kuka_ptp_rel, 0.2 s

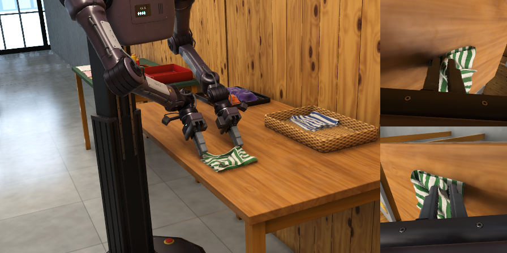R joints 37 4 -117 85 7 -98 39, 303 33 36, 65 -28 -71, -65 28 -71, 16. L joints -36 25 -15 107 -5 -20 -79, 354 168 29, 65 -28 -71, 65 -28 70, 11. Torso joints 880. Base. Camera 1283 -1042 588, -66 69 -30, 73 68 -6

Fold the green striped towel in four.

R: PTP_REL {A1 -0.43, A2 -0.68, A3 -0.40, A4 -0.03, A5 0.09, A6 -0.76, A7 0.31}
R: GRIP(18.7)
L: PTP_REL {A1 -1.46, A2 0.66, A3 0.49, A4 0.77, A5 0.01, A6 0.85, A7 0.41}
L: GRIP(13.6)
